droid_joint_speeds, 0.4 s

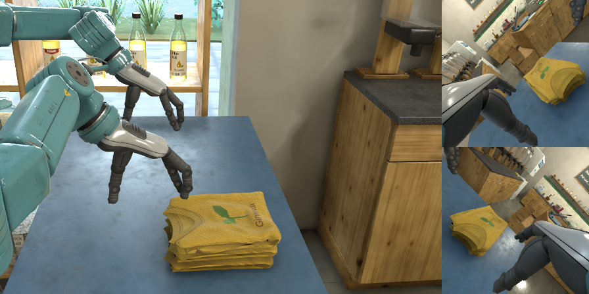R joints 89 44 -81 133 48 -89 79, 453 -126 1012, 6 1 -100, 99 12 6, 96, tips 15 -10 124, 21 102 125, 4 104 125. L joints 85 47 -77 135 47 -92 78, 448 147 1011, 6 0 -100, -100 8 -6, 96, tips 15 10 124, 21 -102 126, 4 -104 126. Torso joints 302. Base. Camera 488 -766 1417, 11 89 -45, 99 -10 5

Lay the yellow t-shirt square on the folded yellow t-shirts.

[-0.01, 0.04, 0.01, 0.14, 0.01, -0.08, 0.08, 0.00, -0.002, -0.004, -0.001, 0.000, 0.003, -0.001, 0.001, 0.005, 0.000, -0.02, 0.05, 0.01, 0.15, -0.01, -0.06, 0.09, 0.00, 0.000, 0.000, 0.000, 0.000, -0.003, -0.001, 0.000, -0.006, 0.000, 0.000, 0.000, 0.000, 0.000]
